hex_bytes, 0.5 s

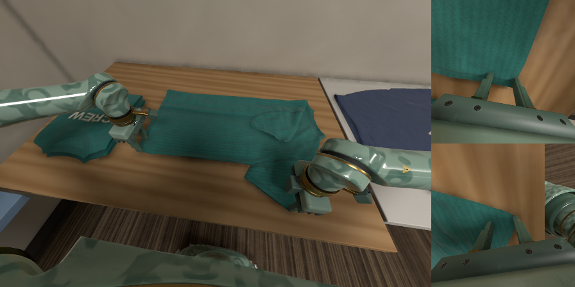R 213 429 117, 0 100 0, -14 0 -99, 43. L -265 430 310, 0 100 0, -14 0 -99, 43. Base. Head 9 54. Camera 447, 0 81 58, 100 0 0

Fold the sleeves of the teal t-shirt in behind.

8007F884F7F97E5801A5A8007FB849800800800A2A800800800800800
